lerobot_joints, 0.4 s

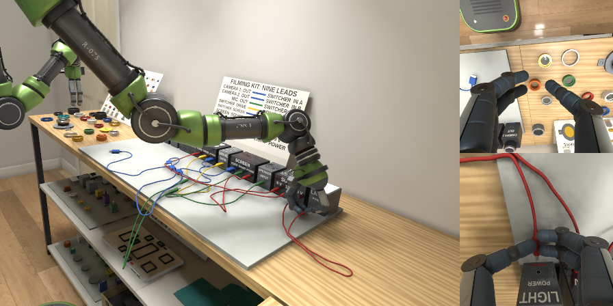R joints 30 33 60 -35 -72 -116, 594 -581 28, 2 0 -100, -2 100 0, 1, tips 0 -9 126, 12 9 130, -12 9 130. L joints 16 -3 138 -38 -109 -137, 372 369 176, 0 1 -100, 18 98 1, 24, tips 0 21 146, 12 -19 147, -12 -20 147. Torso joints 672. Base. Camera -102 -966 447, 68 66 -33, 71 -70 7
{"right_j1.pos": 29.8, "right_j2.pos": 33.4, "right_j3.pos": 59.8, "right_j4.pos": -34.7, "right_j5.pos": -72.2, "right_j6.pos": -115.9, "right_grip.pos": 1, "right_thumb_x.pos": 0.0, "right_thumb_y.pos": -8.7, "right_thumb_z.pos": 126.3, "right_index_x.pos": 11.5, "right_index_y.pos": 9.2, "right_index_z.pos": 130.4, "right_middle_x.pos": -11.5, "right_middle_y.pos": 9.4, "right_middle_z.pos": 130.4, "left_j1.pos": 15.9, "left_j2.pos": -3.4, "left_j3.pos": 137.7, "left_j4.pos": -37.8, "left_j5.pos": -109.1, "left_j6.pos": -136.9, "left_grip.pos": 19, "left_thumb_x.pos": 0.0, "left_thumb_y.pos": 21.4, "left_thumb_z.pos": 145.6, "left_index_x.pos": 11.5, "left_index_y.pos": -19.4, "left_index_z.pos": 146.7, "left_middle_x.pos": -11.5, "left_middle_y.pos": -20.1, "left_middle_z.pos": 146.7, "t1.pos": 672.1, "forward.pos": 0.0, "left.pos": 0.0, "turn_left.pos": 0.0}

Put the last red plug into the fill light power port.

{"right_j1.pos": 29.5, "right_j2.pos": 34.4, "right_j3.pos": 58.0, "right_j4.pos": -34.8, "right_j5.pos": -71.4, "right_j6.pos": -115.6, "right_grip.pos": 0, "right_thumb_x.pos": 0.0, "right_thumb_y.pos": -0.6, "right_thumb_z.pos": 121.3, "right_index_x.pos": 11.5, "right_index_y.pos": 0.1, "right_index_z.pos": 125.2, "right_middle_x.pos": -11.5, "right_middle_y.pos": 0.3, "right_middle_z.pos": 125.1, "left_j1.pos": 15.9, "left_j2.pos": -3.4, "left_j3.pos": 137.7, "left_j4.pos": -37.8, "left_j5.pos": -109.1, "left_j6.pos": -136.9, "left_grip.pos": 19, "left_thumb_x.pos": 0.0, "left_thumb_y.pos": 21.2, "left_thumb_z.pos": 145.6, "left_index_x.pos": 11.5, "left_index_y.pos": -19.3, "left_index_z.pos": 146.1, "left_middle_x.pos": -11.5, "left_middle_y.pos": -20.3, "left_middle_z.pos": 146.9, "t1.pos": 672.1, "forward.pos": 0.0, "left.pos": 0.0, "turn_left.pos": 0.0}
